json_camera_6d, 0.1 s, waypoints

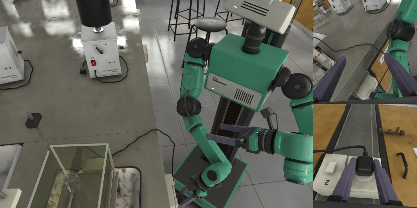R 109 411 963, -51 66 55, 12 69 -72, 35. L 196 89 720, -72 -8 69, 68 -28 68, 80. Camera 1665, 1 -72 -70
{"right": {"position": [0.109, 0.411, 0.963], "rotation": [0.853, 0.298, 0.430, 0.120, 0.689, -0.715], "gripper": 0.035}, "left": {"position": [0.196, 0.089, 0.720], "rotation": [-0.138, -0.958, -0.251, 0.680, -0.276, 0.679], "gripper": 0.080}}

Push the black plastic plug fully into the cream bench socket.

{"right": {"position": [0.095, 0.412, 0.962], "rotation": [0.841, 0.310, 0.443, 0.121, 0.690, -0.713], "gripper": 0.025}, "left": {"position": [0.195, 0.089, 0.720], "rotation": [-0.139, -0.958, -0.250, 0.680, -0.276, 0.679], "gripper": 0.080}}
